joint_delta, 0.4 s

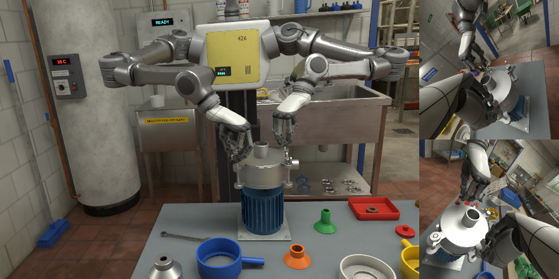R joints 73 40 -72 98 84 -50 -4, 654 14 277, 0 0 -100, 26 97 -1, 10, tips 16 37 134, 25 63 135, 7 62 135, -11 46 61. L joints 46 64 -56 134 52 -60 35, 543 161 276, 0 0 -100, -71 71 0, 9, tips 16 -35 134, 26 -62 135, 6 -59 135, -11 -47 60. Torso joints 823. Base. Camera 1456 42 602, -94 -12 -32, -10 99 -7

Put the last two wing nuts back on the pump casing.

R494499498499495504499490t499516495i498492497m500491496r500500500 L493495496496490503499491t499484495i498509497m500507497r500500500 B500500500
